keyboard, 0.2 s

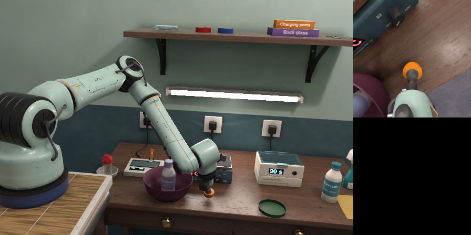R 137 630 980, 16 94 30, 88 1 -48, 0. Camera 1415, 1 33 94, 100 -3 0

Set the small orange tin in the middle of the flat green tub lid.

> d30 r22 s8 e3 l1
